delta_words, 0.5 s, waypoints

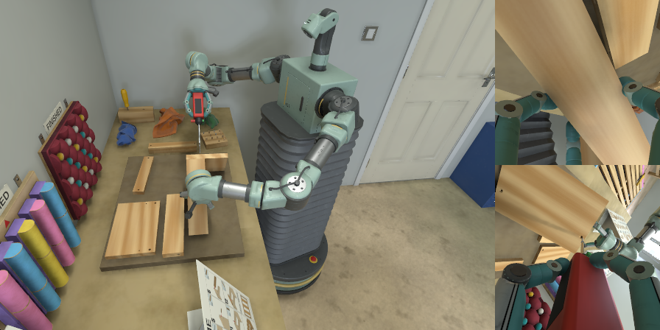R -163 584 1035, 11 64 -76, 10 -77 -63, 33, tips 0 -19 145, 24 11 145, -26 12 145. L -123 776 770, -7 79 61, -99 1 -13, 62, tips 0 59 146, 21 -20 144, -21 -19 144. Base. Camera 900, 4 63 78, 100 -6 0

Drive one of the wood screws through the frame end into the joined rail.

R left 1 down 5 near 6 tipaway 0 close 15t502517491i450488461m548483461 L right 0 tipaway 0 close 15t500455490i502530493m502529492 B500500500
